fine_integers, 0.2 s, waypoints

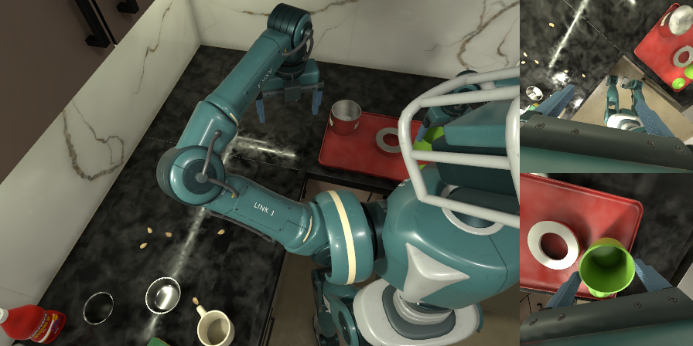R 411 -237 94, 0 0 -100, 0 -100 0, 95. L 326 259 394, 0 0 -100, 0 -100 0, 110. Base. Camera -166 356 927, 54 -2 -84, -14 -99 -7
41050,-23694,9443,-31412,32,-43,9478,32607,25941,39431,-31414,-10,-5,11000,0,0,0

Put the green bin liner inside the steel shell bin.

41054,-23693,9458,-31409,23,-47,9042,32607,25941,39432,-31415,-10,-5,11000,-3,2,0
